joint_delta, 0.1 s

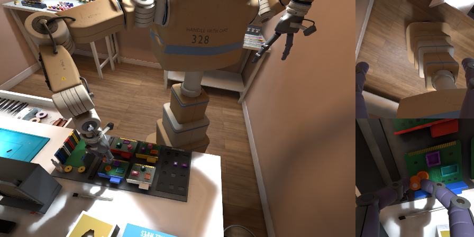R joints 64 74 -92 90 -62 -7 61, 290 -519 78, -1 1 -100, 73 68 0, 10, tips 0 -13 146, 0 13 146. L joints 143 20 -103 119 -69 46 -78, 282 144 438, 0 0 -100, 0 -100 0, 126, tips 0 75 146, 0 -74 147. Torso joints 568. Base. Camera 682 -430 689, -61 33 -72, 37 92 11

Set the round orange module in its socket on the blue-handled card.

R484451494437523501475490t500517493i500477489 L500500501501500501502500 B500500500
